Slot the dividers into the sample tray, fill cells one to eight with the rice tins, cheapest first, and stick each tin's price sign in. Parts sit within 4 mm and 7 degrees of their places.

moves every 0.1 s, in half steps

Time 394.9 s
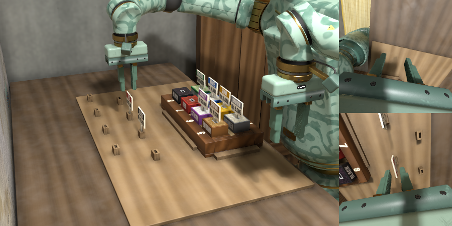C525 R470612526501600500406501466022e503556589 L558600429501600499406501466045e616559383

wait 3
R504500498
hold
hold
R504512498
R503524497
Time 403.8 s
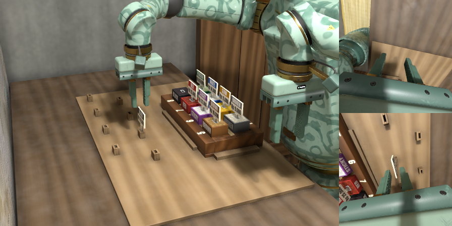C525 R480612497500600500406500466022e502556565 L558600429501600499406501466045e616559383

R503524500501502498500
R503536500
R503536500
R503532500
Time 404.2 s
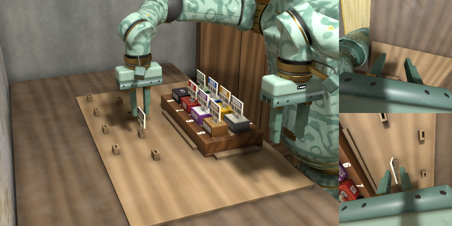C525 R480619498501600501406501467022e501559565 L558600429501600499406501466045e616559383

R503524500
R504514498
R504506498
hold
R504500498500500500478
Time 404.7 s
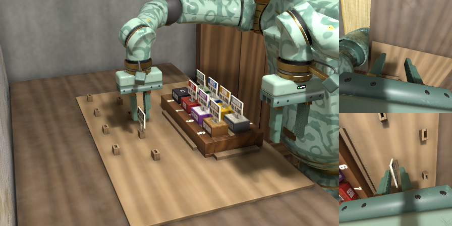C525 R480621498501600501406501467022e501561565 L558600429501600499406501466045e616559383

hold
hold
hold
R503498500
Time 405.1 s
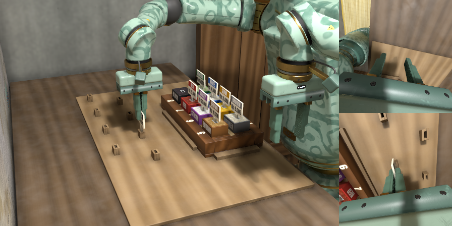C525 R480621498501600501406501467003e501561565 L558600429501600499406501466045e616559383

R503486500
R503474500
R504464498
R506458502
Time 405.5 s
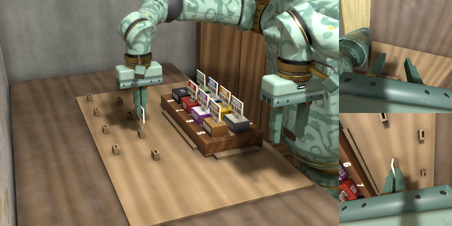C525 R480617498501600501406501467003e501558565 L558600429501600499406501466045e616559383

R517452517
R532452537
R546460557e501492579
R557470569e505494590
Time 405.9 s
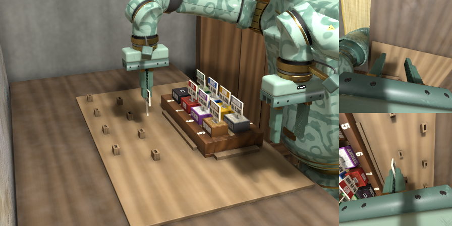C525 R486607505500600500406500467003e502553573 L558600429501600500406501466045e616559383

R563478577e510498597
R565480578
R565482578
R563482577
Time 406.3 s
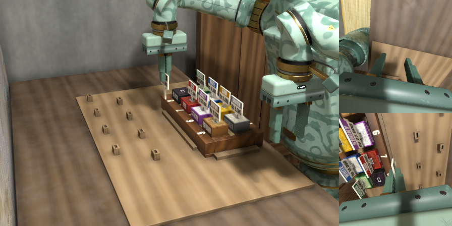C525 R498602521500600500406500467003e504551591 L558600429501600500406501466045e616559383

R559488573
R554494566
R542506549
R530514530
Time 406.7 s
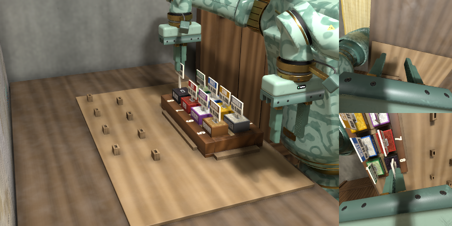C525 R508601535501600500406501467003e509552604 L558600429501600499406501466045e616559383

R517514514
hold
hold
hold
R501502498
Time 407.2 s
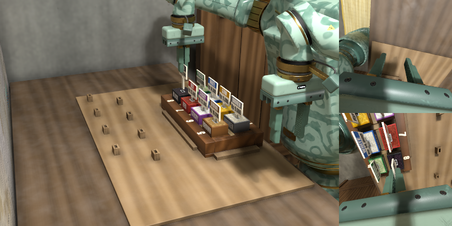C525 R510602537501600501406501467003e509553606 L558600429501600499406501466045e616559383

R501506498
R501510498
R501514498
R503516497
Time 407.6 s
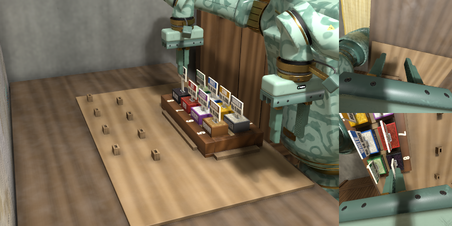C525 R509604538501600501406501467003e509554607 L558600429501600499406501466045e616559383

R504520498
R504524498
R504526498
R503522497
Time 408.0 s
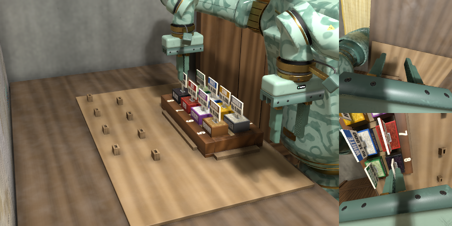C525 R509609538501600501406502467003e509556607 L558600429501600499406501466045e616559383

R503518497
hold
hold
hold
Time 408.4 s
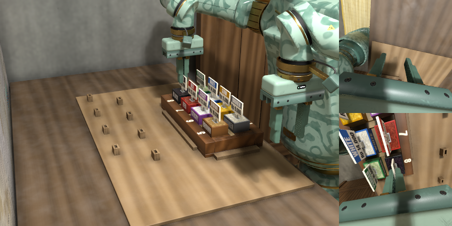C525 R509611538501600501406501467003e509557607 L558600429501600499406501466045e616559383

R504502498500500500514
hold
hold
hold
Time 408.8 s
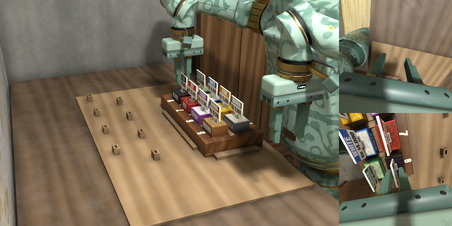C525 R510611538501600500406501467017e509557607 L558600429501600499406501466045e616559383

R503498497
R503482497
R501462498
R498444509
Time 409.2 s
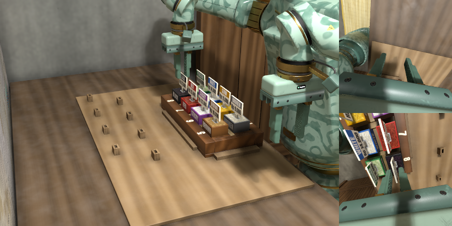C525 R509605538501600500406501467017e509556607 L558600429501600499406501466045e616559383

R495436522502500501540
R488430542502500501540
R482426558500500500540
R480426567500500500513
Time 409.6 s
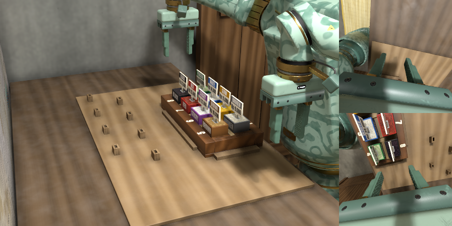C525 R505590548501600500406501467070e515549614 L558600429501600499406501466045e616559383

R480434564
R485458552
R490482536
R496496520
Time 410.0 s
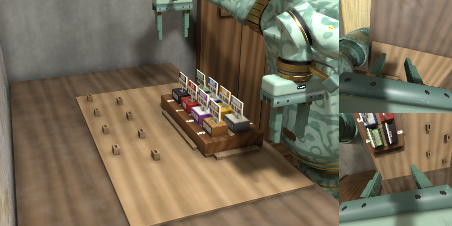C525 R502582558501600500406501467070e521547622 L558600429501600499406501466045e616559383

hold
hold
hold
hold
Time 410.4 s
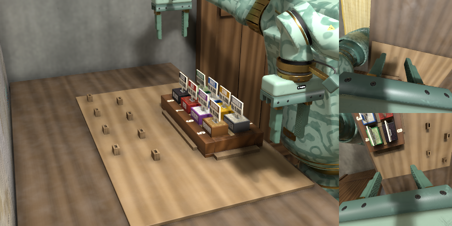C525 R501582559501600501406501467070e522547623 L558600429501600499406501466045e616559383

hold
hold
hold
hold
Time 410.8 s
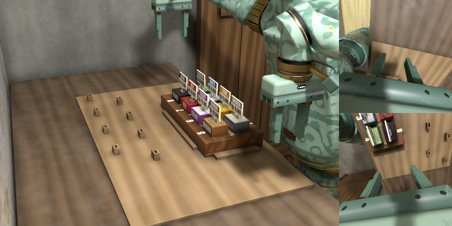C525 R501582559501600501406501467070e522547623 L558600429501600499406501466045e616559383

hold
hold
hold
hold
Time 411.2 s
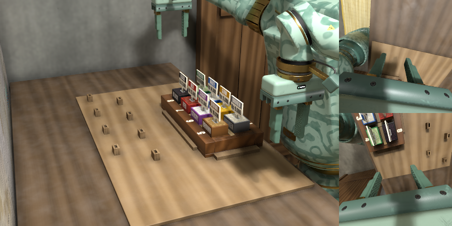C525 R501582559501600501406501467070e522547623 L558600429501600499406501466045e616559383

done
